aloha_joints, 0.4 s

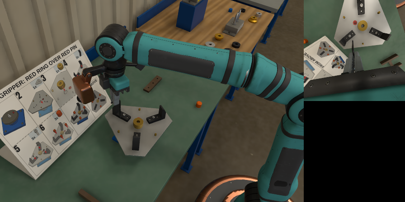R joints -40 5 86 2 90 -49, 549 422 190, -3 1 -100, -100 2 3, 4. Base. Camera 4 715 832, 53 -45 -72, -57 -82 8
[-0.702, 0.086, 1.497, 0.030, 1.569, -0.852, 0.03, 0.000, 0.000, 0.000]

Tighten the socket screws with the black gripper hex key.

[-0.686, 0.081, 1.502, 0.029, 1.570, -0.867, 0.00, 0.000, 0.000, 0.000]
